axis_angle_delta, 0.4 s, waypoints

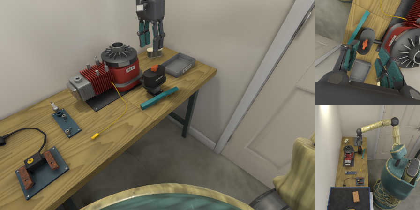R 681 -167 243, -1 0 -100, 81 58 0, 51. Base. Camera 127 -24 502, 66 -20 -72, -29 -96 0

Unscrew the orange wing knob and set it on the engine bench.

position: -0.4 -0.9 -9.9; rotation: -0.08 -0.05 -1.00 5.4; gripper: 5.0
base: 0.0 0.0 0.0
